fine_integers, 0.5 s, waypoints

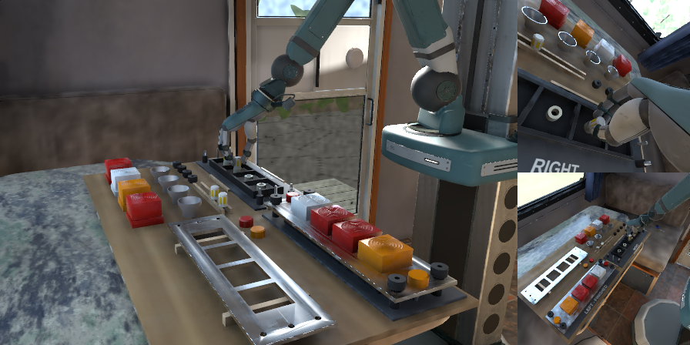R 518 -146 374, 2 -2 -100, 95 -32 2, 9, tips 15 34 124, 24 59 125, 7 58 126. Base. Camera 941 862 681, -41 -86 -30, -90 43 0
51803,-14636,37367,25353,18182,47,909,1517,3450,12420,2380,5916,12497,689,5801,12551,0,0,0

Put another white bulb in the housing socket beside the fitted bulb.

51809,-14640,37398,25350,18208,68,2083,1490,2800,12421,2395,6579,12522,674,6514,12550,9,0,-1
